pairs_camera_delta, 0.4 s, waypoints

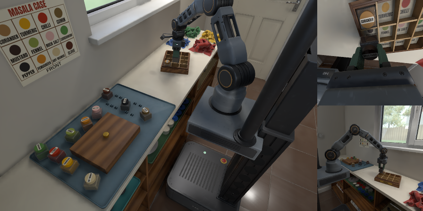R 117 -342 1197, -2 73 69, 17 -67 72, 35. Base. Camera 703, 2 -72 -69

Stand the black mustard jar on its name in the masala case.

position x=+0 y=+8 z=+10 rotation rx=+0.2 ry=-0.3 rz=-0.3 grip=-9 | base forward=+0 left=+0 turn_left=+0.0
